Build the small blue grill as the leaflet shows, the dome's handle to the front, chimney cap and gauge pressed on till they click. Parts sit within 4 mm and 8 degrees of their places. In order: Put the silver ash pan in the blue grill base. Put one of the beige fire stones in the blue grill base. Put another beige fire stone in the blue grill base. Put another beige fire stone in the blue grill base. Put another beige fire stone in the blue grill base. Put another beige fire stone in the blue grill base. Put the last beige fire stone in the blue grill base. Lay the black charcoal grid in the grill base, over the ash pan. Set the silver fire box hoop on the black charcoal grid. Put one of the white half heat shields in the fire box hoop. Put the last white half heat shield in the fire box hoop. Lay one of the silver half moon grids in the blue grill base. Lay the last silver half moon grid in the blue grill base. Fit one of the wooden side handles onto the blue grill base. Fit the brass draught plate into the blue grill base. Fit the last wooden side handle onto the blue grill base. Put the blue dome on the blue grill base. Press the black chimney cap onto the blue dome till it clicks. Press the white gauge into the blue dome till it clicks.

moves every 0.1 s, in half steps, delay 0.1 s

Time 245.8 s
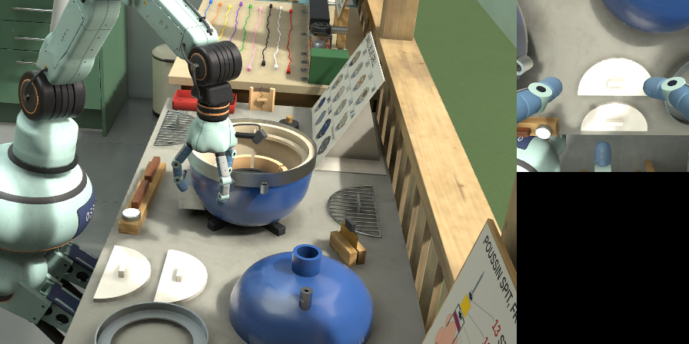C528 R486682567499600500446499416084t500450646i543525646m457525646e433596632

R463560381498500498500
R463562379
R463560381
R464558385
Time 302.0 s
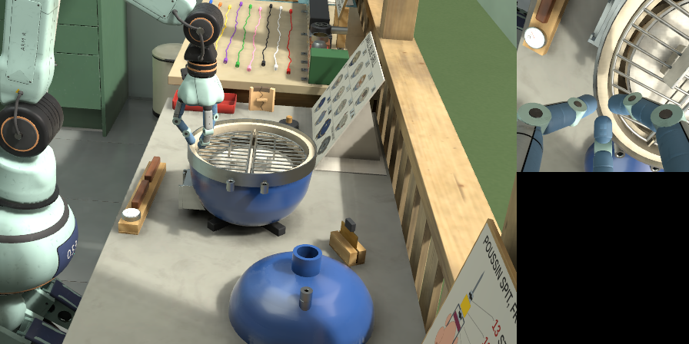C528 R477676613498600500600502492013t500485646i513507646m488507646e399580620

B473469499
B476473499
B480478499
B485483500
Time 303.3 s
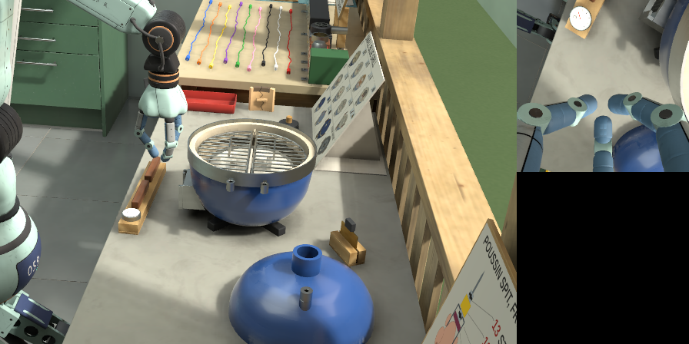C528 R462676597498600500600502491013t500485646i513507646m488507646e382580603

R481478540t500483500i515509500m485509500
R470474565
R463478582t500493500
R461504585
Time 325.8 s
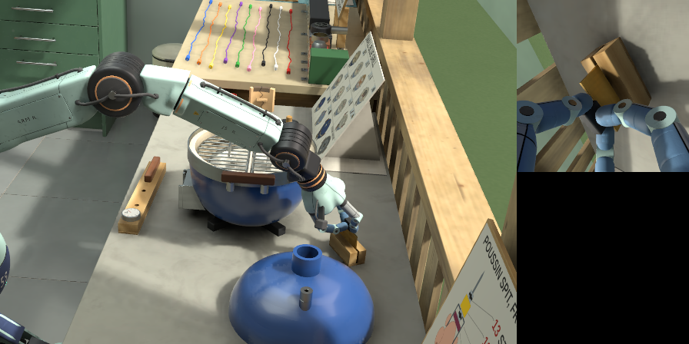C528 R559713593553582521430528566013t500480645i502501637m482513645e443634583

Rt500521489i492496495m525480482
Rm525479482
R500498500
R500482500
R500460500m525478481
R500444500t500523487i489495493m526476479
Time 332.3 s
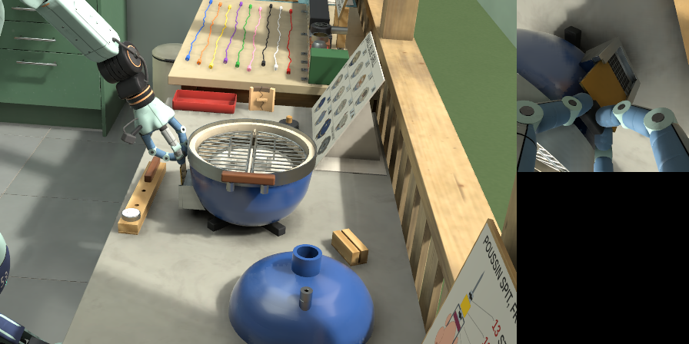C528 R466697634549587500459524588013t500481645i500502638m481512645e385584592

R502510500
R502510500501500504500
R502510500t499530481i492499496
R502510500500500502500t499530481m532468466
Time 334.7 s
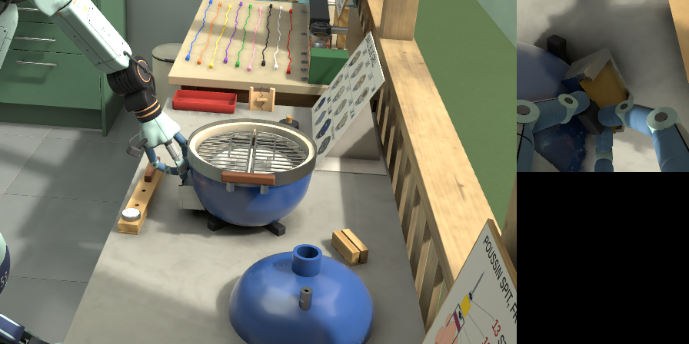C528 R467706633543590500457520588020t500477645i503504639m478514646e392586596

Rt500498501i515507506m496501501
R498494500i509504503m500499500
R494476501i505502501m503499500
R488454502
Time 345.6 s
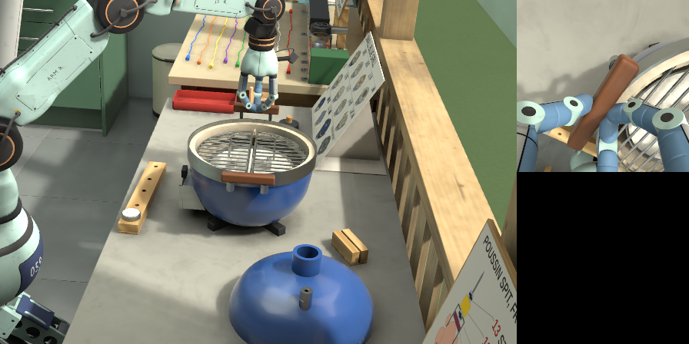C528 R510679670499600502494501400010t500482645i506509641m495509642e434608628

R500512500
R500510500
R500512500
R500518500
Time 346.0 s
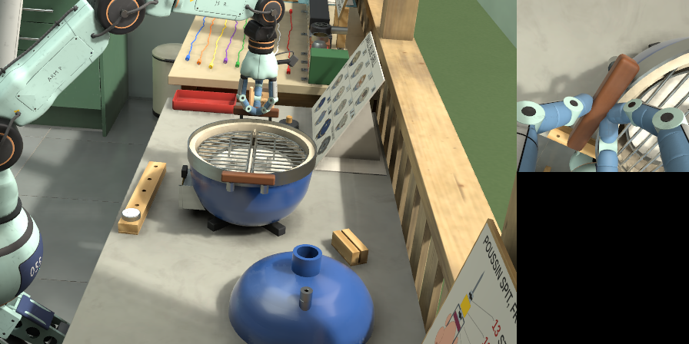C528 R510680670499600501494501400010t500482645i506509641m495509642e434608628

R500512500
hold
hold
hold
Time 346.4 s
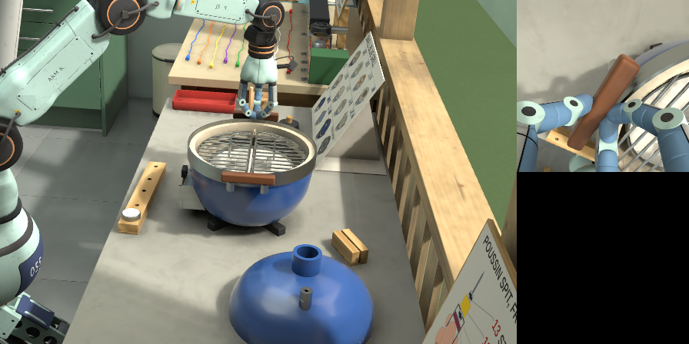C528 R510683670499600501494501400010t500482645i506509641m495509642e435609628

hold
R498500500500500502500
R498498498
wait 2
Rt500528483i476482478m524482477
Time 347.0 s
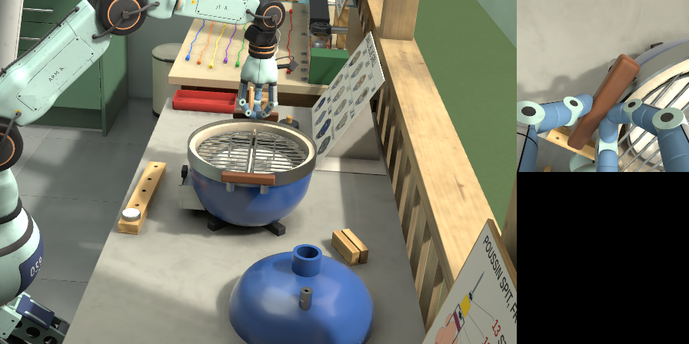C528 R510683670498600501494501400010t500482645i506509641m496509642e435609628

Rt500514494i488491492m512490492
Rt500499500i500500501m499500500
Rt500497500i502501500m498501500
Rt500496500i503502500m496502500
Rt500493500i510504502m489504502
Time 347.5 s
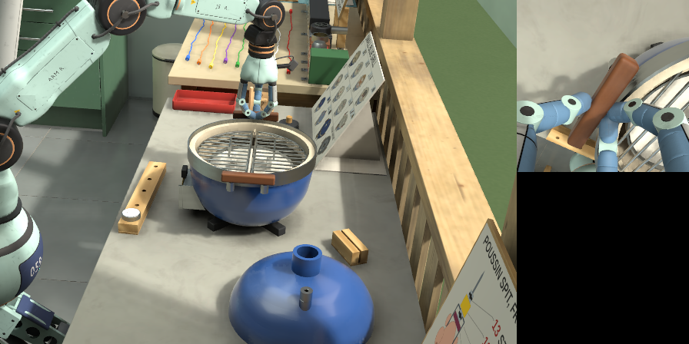C528 R510683670498600501494501400014t500479646i507510642m494510643e435609628

Rt500492500i512503503m487504503
Rt500496501i513504504m487504504
Ri513503504m488503504
R500492500i513503504m488502503
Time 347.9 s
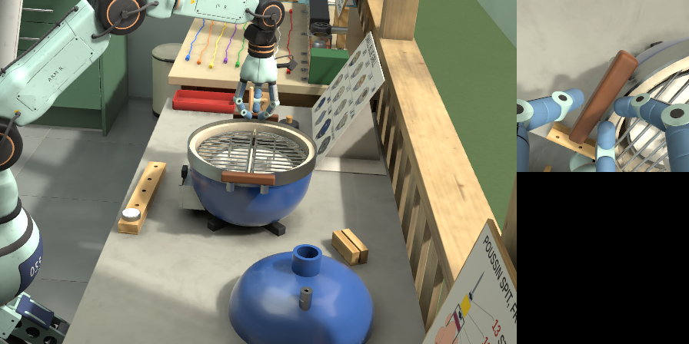C528 R510682670498600501494501400030t500471646i516512644m484513644e435608628

R500478500i513503503m489502502
R502460502i507501502m495500501
R500452500i499500500m501499500
R500466500i496499500m503499500
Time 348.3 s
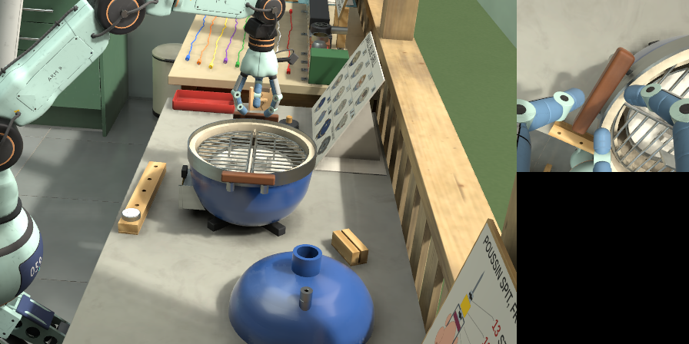C528 R510677670498600501494501400045t500472647i529515647m472515647e434608628

R500486500i495499499m503499499
Ri497499499
R500500500
hold
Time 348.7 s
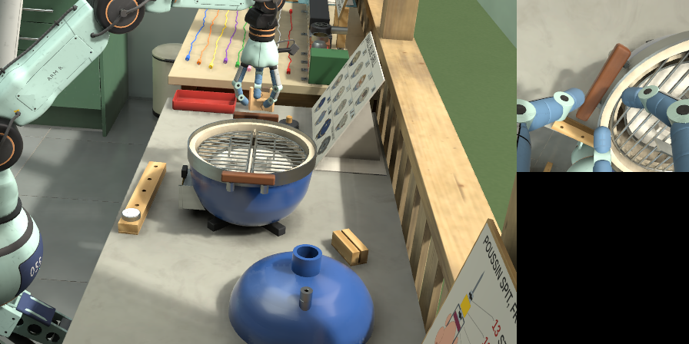C528 R510673670498600501494501400040t500472647i524514647m475514646e434608628

B504503500
B513510500
B523519501
B529524501
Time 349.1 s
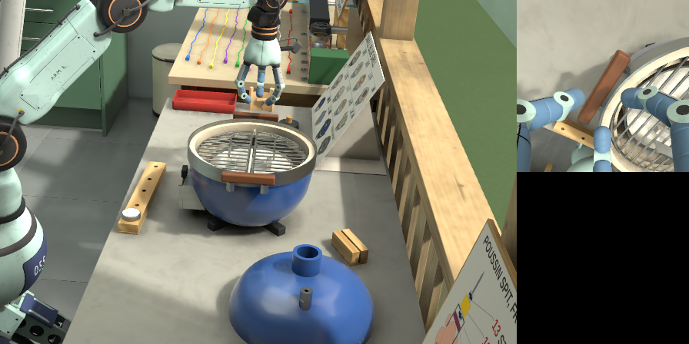C528 R513672672499600501494501400040t500472647i524514647m475514646e436608630

B529525500
B523520500
B513511501
hold
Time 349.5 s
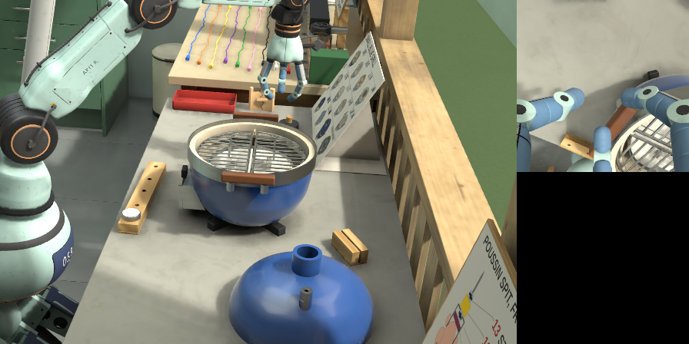C528 R526673682498600501494501400040t500472647i524514647m475514646e449608639

hold
hold
hold
hold
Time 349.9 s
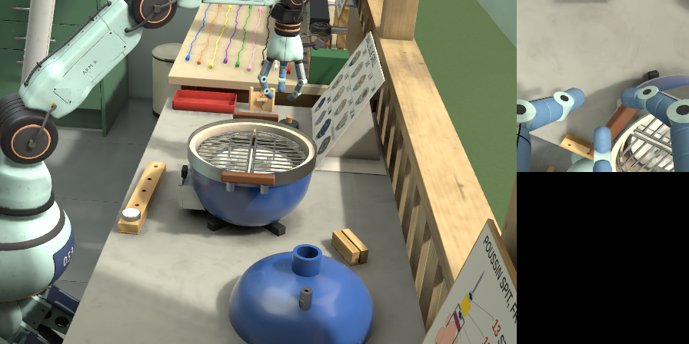C528 R525673682498600501494501400040t500472647i524514647m475514646e449608640

hold
hold
R501486482500498500500t500488500i510506500m490506500
R502472457500494500500t500485500i513508500m487508500
R505464430500490500500i512507500
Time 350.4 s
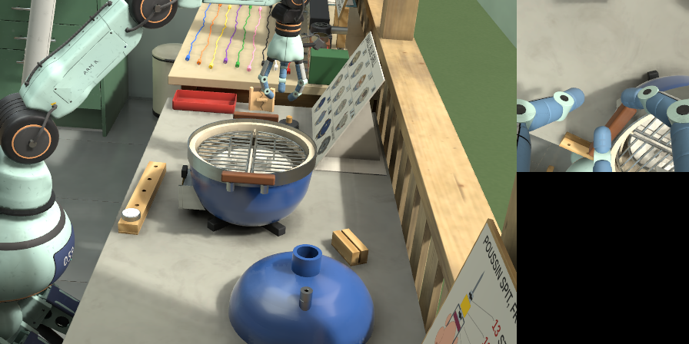C528 R525672681498600501495501400043t500470647i525515647m474514646e449607639

R506470411500486500500
R507488397500484500500
R509504384500484498500
R509512378500484498500
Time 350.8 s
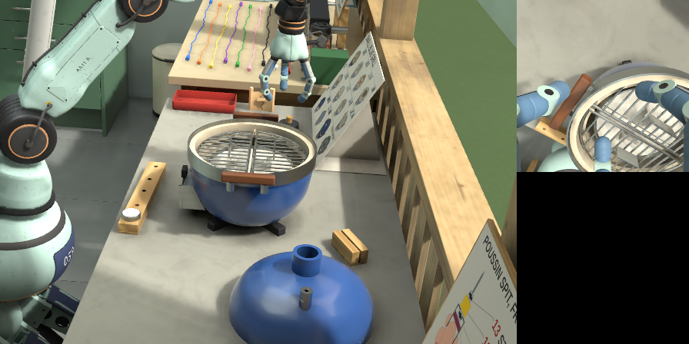C528 R526666662498600501505501400069t500457647i537521647m463521646e446602630

R508514370498482500500
R510516368498480500500
R510516370500480498500
R510514368500482498500
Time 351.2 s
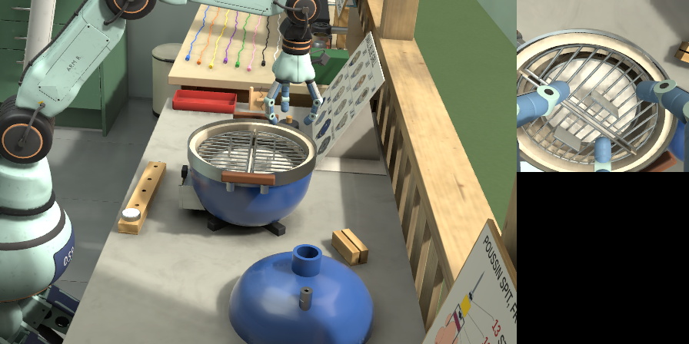C528 R528669634498600501518501402070t500457647i537522647m463521646e443598620

R510514370498482498500
R512518368498480498500
R512516368498480498500
R510514368498482498500
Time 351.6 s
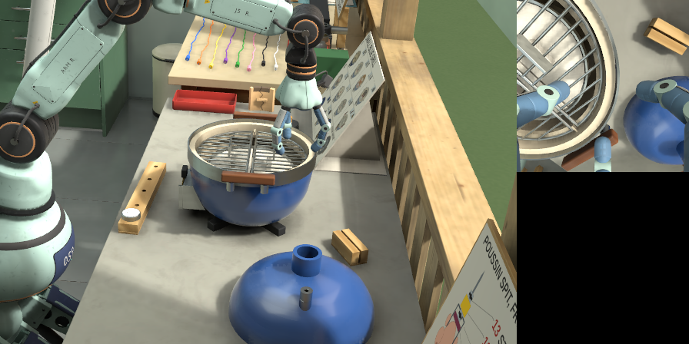C528 R530673605499600501532501405070t500457647i537522647m463521646e444599610

R510516368498482500500
R509516366498480500500
R512516368498480498500
R511514374498482498500
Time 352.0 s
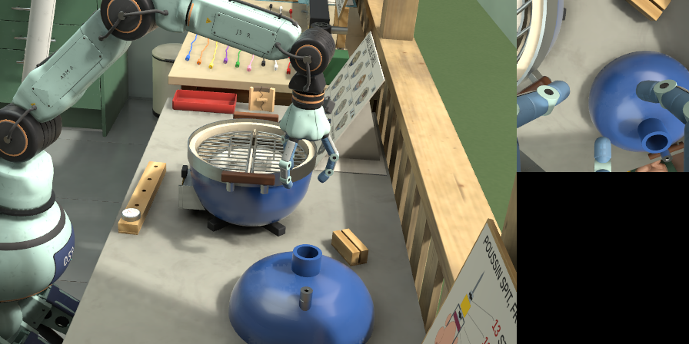C528 R532676576499600501546501411070t500457647i537522647m463521646e449604600

R508518382498484498500
R507532399498486498500
R508544413498488498500
R505546442498492500500
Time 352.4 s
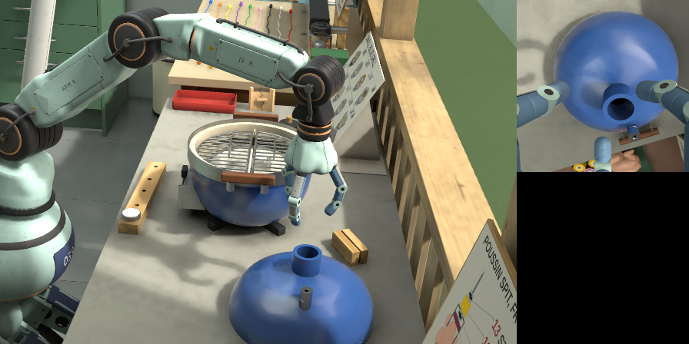C528 R533681550500600501557501418070t500457647i537522647m463521646e455614587

R504540467500494500500
R501522485
hold
R500502500
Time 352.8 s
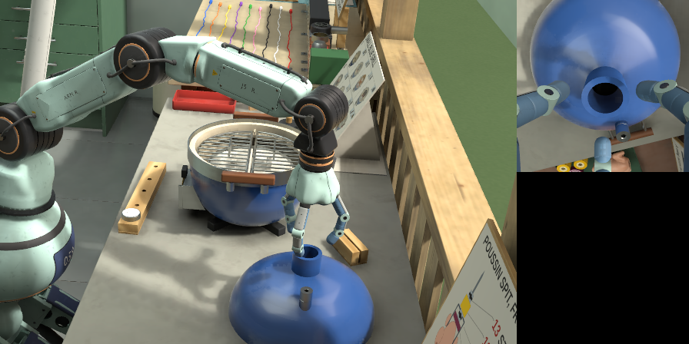C528 R534689541500600501560501420070t500457647i537522647m463521646e458620582

hold
hold
hold
R500520500t500504499i495497499m505498499
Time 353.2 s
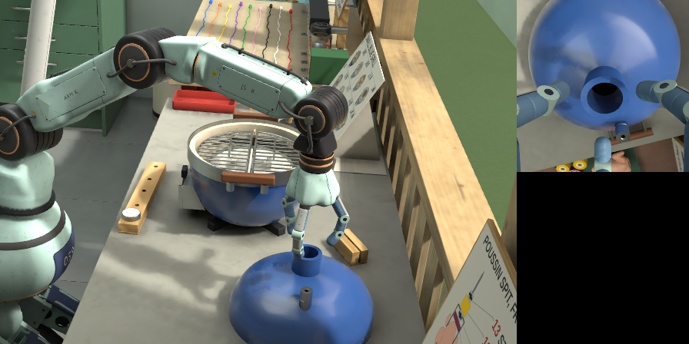C528 R534689541500600500560501420070t500457647i537522647m463521646e458620582

R502540500498500498500t500515496i482490495m518490495
R504548497t500507499i492495499m508496499
R502540498t500498501i502501501m498501501
R500526500i507504502m492504503
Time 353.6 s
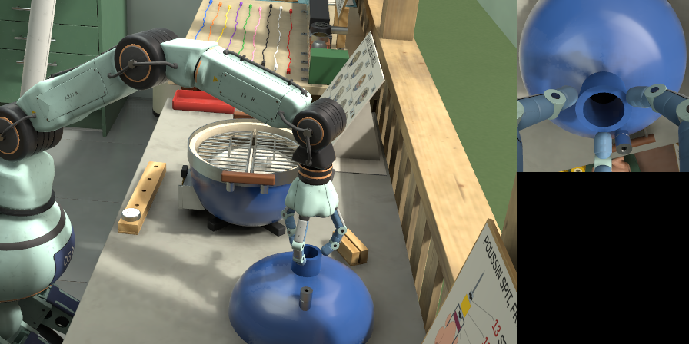C528 R534696540501600499560499420049t500467644i528516644m472516644e458620582

Ri507504502
R500500500i503502501m497501501
hold
Rt500506500i494497500m506497500
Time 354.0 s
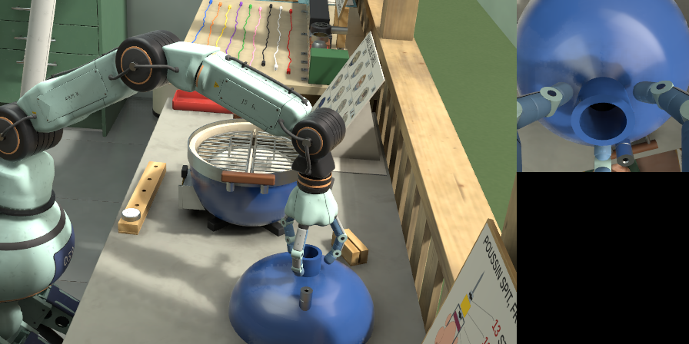C528 R534699540500600499561499420064t500460647i536520647m465520647e459621582

Rt500512500i489494500m511494500
Rt500506500i495497500m505497500
Rt500510497i487492496m513493496
Rt500521492i474485487m525486487
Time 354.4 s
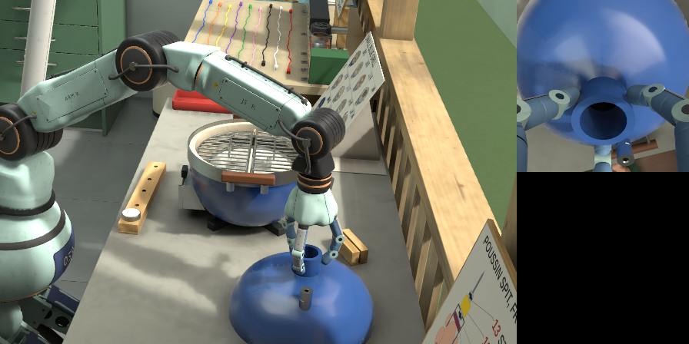C528 R534699540500600499561499420050t500467647i529517647m472516647e458621582

Rt500532484i461477474m538478475
Rt500534483i460477472m539477473
Rt500533483
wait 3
R500474500
R500448500
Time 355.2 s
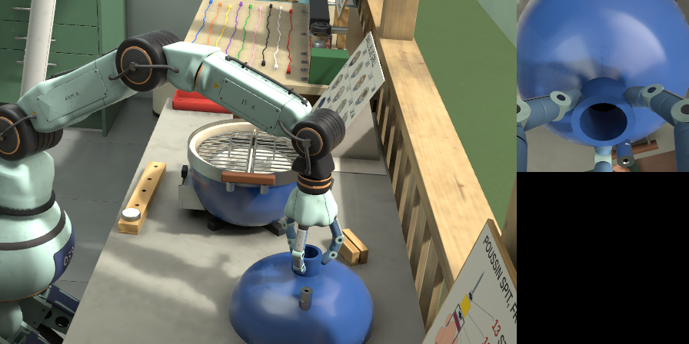C528 R534699540500600499561499420045t500469646i527516646m474515646e459621582

R500414500
R496380501499500496500
R496370501496500491500
R494374503495500485500
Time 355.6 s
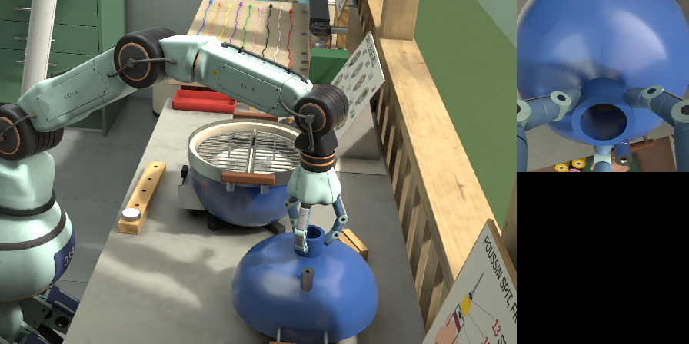C528 R535685540501600500560499420045t500470646i526516646m473515646e457619582

R494380503495502483500
R493382505495504485500
R490394522499512492500m540478472
R485408541503524495500
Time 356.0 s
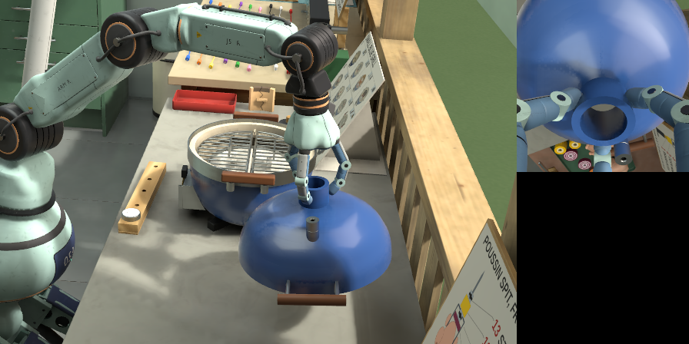C528 R534660541512599496559490420045t500470646i526516646m473515646e451611585

R484430554504532499500
R481448559504536501500
R480468557505536503500
R480478557505536507500
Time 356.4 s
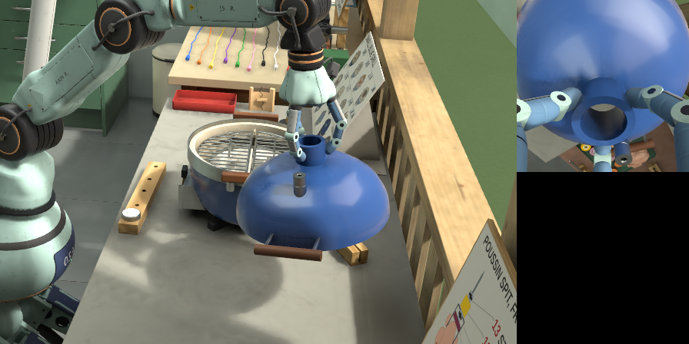C528 R532646551512599496539492408045t500470646i526516646m473515646e447605590

R482480556506536509500
R482478554506534509500
R482476556506534509500
R482476556504534509500
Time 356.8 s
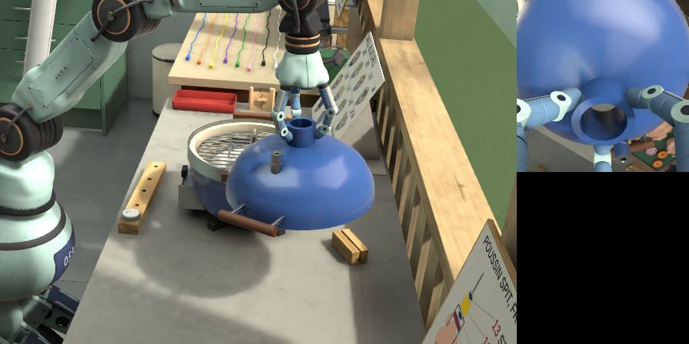C528 R528644563506600498513498401045t500470646i526517646m473515646e445602596

R481476559501536506500
R480478557500536502500
R478476557502536502500
R479476559502538502500
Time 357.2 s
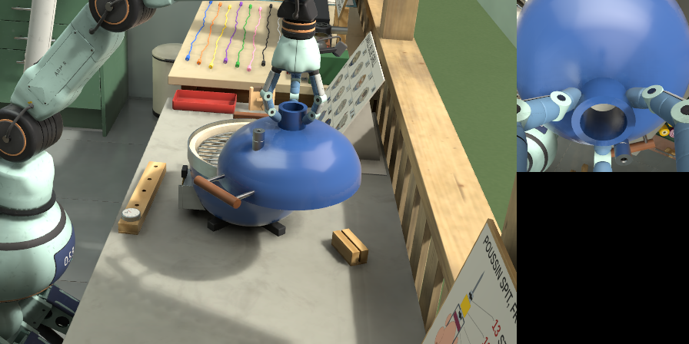C528 R525641576501600499486499401045t500470646i526516646m473515646e442598601

R479476559500538500500
R481476559500536500500
R481476559500536500500
R481480559500536500500
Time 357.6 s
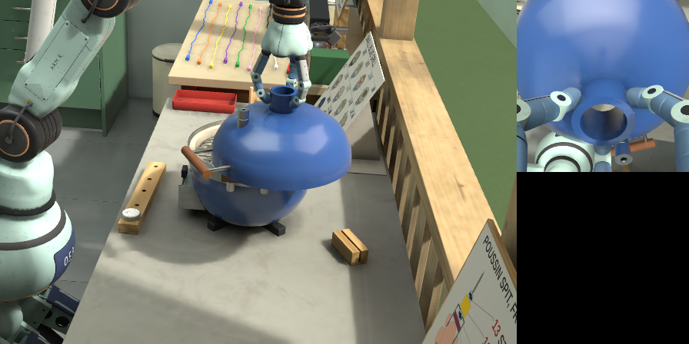C528 R521638589501600499459500409045t500470646i526516646m473515646e436594606

R481488559502538500500
R478498557502538502500
R480512555500536502500
R481524552500534500500
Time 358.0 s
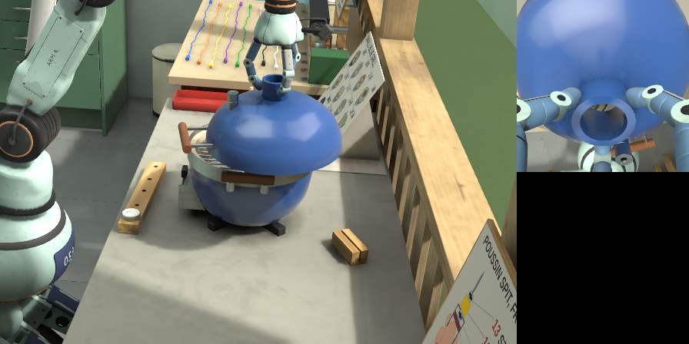C528 R517638601501600500435501424045t500470646i526516646m473515646e430590611

R485526541502526500500
R489520530502518500500
R494504513500510500500
R497492505
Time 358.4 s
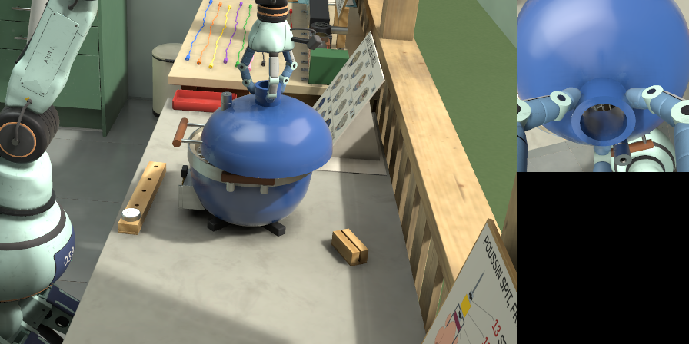C528 R514645611501600500421501439045t500470646i526517646m473515646e426588613

hold
hold
R493490516500498502500
R488490535498498502500
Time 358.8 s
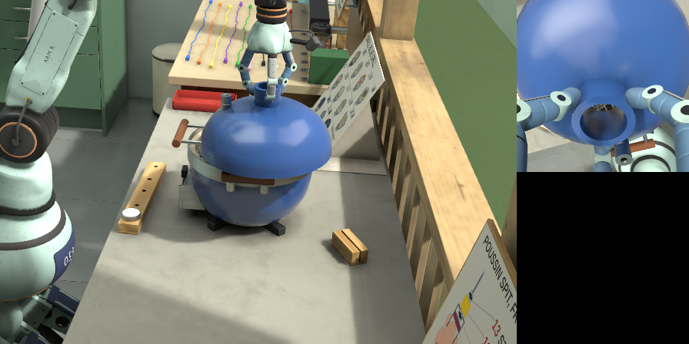C528 R514646612502600499420501440045t500470646i526516646m473515646e426588613

R481488552496496503500
R479488563494496503500
R478490567494496503500
R479496563496496503500
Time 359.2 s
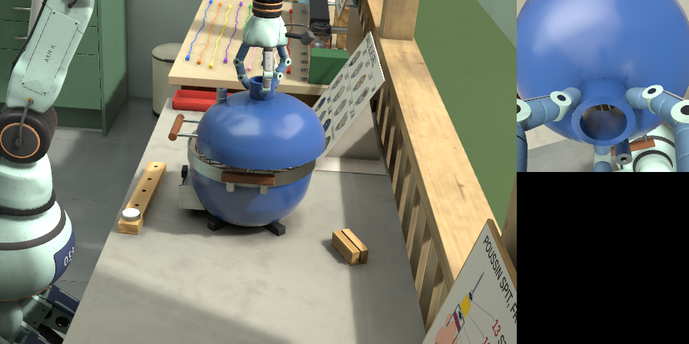C528 R511646622500600496422498438045t500470646i526516646m473515646e424587615

R485508541498498502500
R493518518
R497518505
R496512503
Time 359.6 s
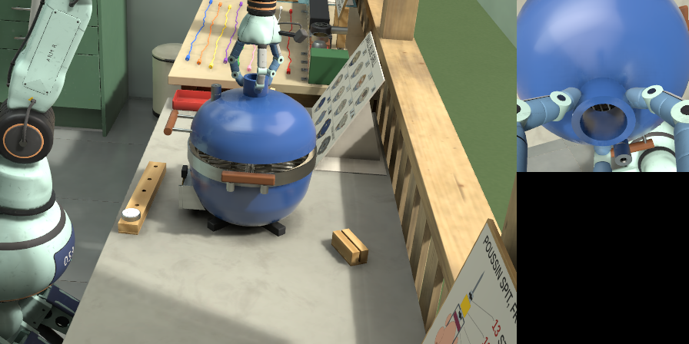C528 R509649631499600494423496437045t500470646i526517646m473515646e423587617

R495502507
R496496511502500502500
R497496507504500501500
R500500498505500503500
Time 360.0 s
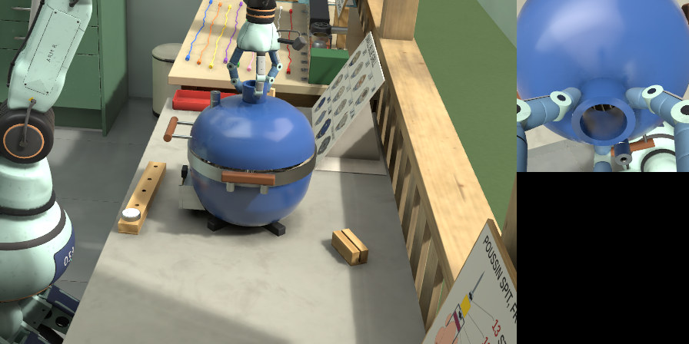C528 R508653633499600495423496437045t500470646i526516646m473515646e423587617

R500502492507500503500
R500500490
R499496494502500502500
hold
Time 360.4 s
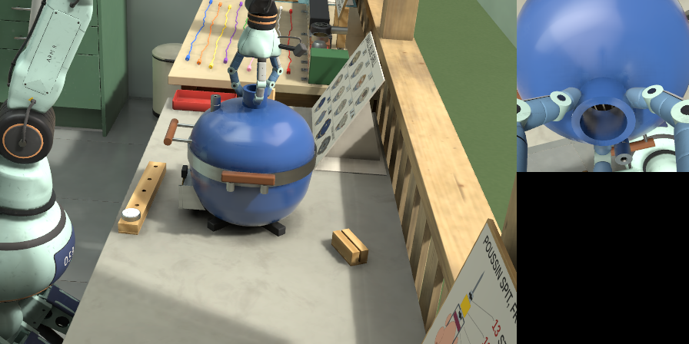C528 R508655632498600499423497437045t500470646i526516646m473515646e424587617

hold
R498500498t500517494i478487490m522487490
Rt500499500i499500500m501500500
Rt500498500i502501500m498501500
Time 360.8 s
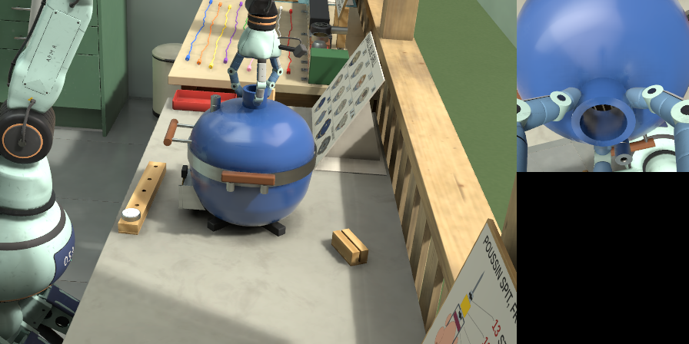C528 R508655632497600499423498437045t500470646i526516646m473515646e424587617

Rt500497500i503502500m497502500
R500502500t500495500i505503500m494504500
Rt500494500i506503500
Ri504502500
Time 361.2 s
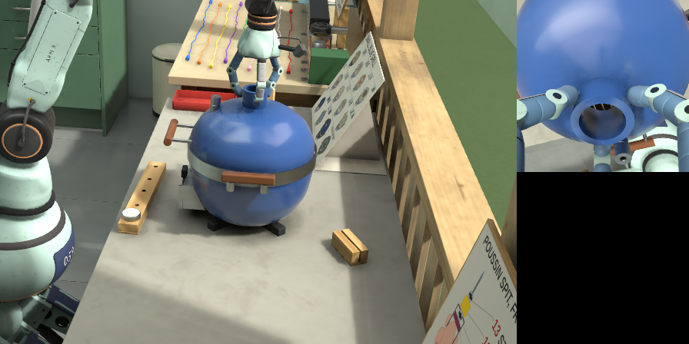C528 R508655632497600499423497437053t500465646i530518646m470517647e424587617

Rt500498500i502500500m499501500
R500490500
R500470500
R498452500t500500501
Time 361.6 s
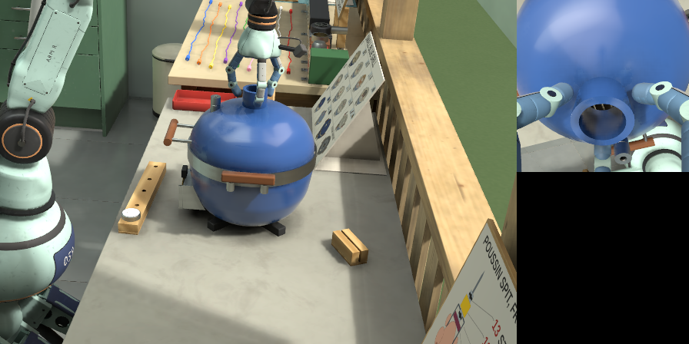C528 R508654632497600499423497437062t500461646i534520646m466519647e424587617

R498444500
R500454500
R500478500
hold
